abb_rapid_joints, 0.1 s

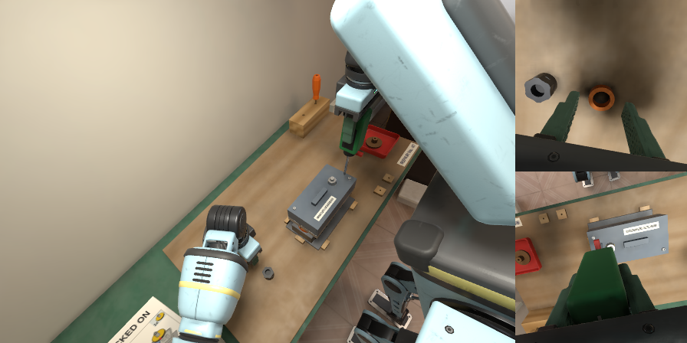R joints 141 26 -81 113 -60 98 -89, 354 -66 330, 0 0 -100, 0 100 0, 42. L joints 93 51 -76 110 76 -92 -32, 467 249 52, 0 1 -100, 100 0 0, 52. Torso joints 424. Base. Camera 210 320 706, 51 -37 -78, -74 -65 -17
T_ROB_R: MoveAbsJ [141.3,25.5,-81.4,113.3,-59.9,97.9,-88.5], vmax, fine, tool0;
T_ROB_R: g_MoveTo 41.8;
T_ROB_L: MoveAbsJ [92.8,50.8,-75.6,110.5,76.0,-92.3,-32.4], vmax, fine, tool0;
T_ROB_L: g_MoveTo 51.8;
Set_torso [423.8];
Set_base [0.0,0.0,0.0];

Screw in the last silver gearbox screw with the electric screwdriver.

T_ROB_R: MoveAbsJ [140.5,28.8,-81.6,116.7,-59.5,97.4,-88.1], vmax, fine, tool0;
T_ROB_R: g_MoveTo 31.8;
T_ROB_L: MoveAbsJ [92.1,50.4,-76.0,109.9,75.2,-91.5,-32.5], vmax, fine, tool0;
Set_torso [425.1];
Set_base [-0.1,0.0,0.0];
